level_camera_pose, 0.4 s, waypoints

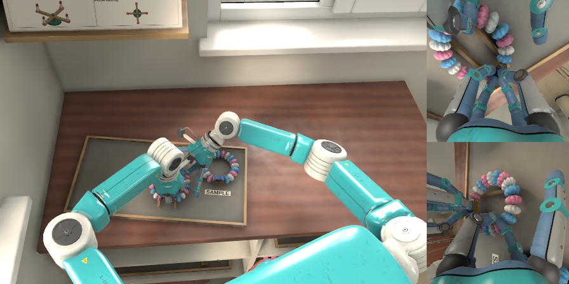R -56 1027 595, -62 68 -38, 58 73 36, 0, tips 0 -6 122, 86 0 116, 0 5 122, -86 0 117. L -86 1018 517, 0 100 0, 100 0 1, 4, tips 0 9 123, 14 0 126, 0 -9 124, -7 0 123. Base. Camera 1080, 3 82 57, 100 -4 0
R486757399438568462558573536000t500500500i500500500m500500500r500500500 L478754379500600500600500501004t500500500i500500500m500500500r500500500 B500500500

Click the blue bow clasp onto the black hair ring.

R490750401438569462558573536000t500502499m500497499r496500496 L478753379500600500600500501037t500516499i512500497m500483499r478500501
